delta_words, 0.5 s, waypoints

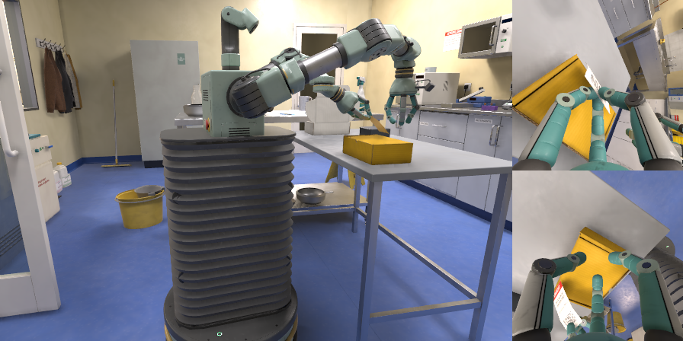R 529 109 1140, 4 100 1, -98 4 -17, 39, tips 0 -28 146, 24 14 147, -24 14 147. L 462 106 1304, 83 54 14, 54 -84 9, 0, tips 0 10 146, 6 -2 146, -5 -3 146. Base. Camera 1071, 0 25 97, 100 1 0

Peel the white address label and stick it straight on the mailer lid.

R near 1 open 1t500500500i500500500m500500500 L left 6 down 1 near 67 tipaway 0t500491495i488506492m512506492 B500500500
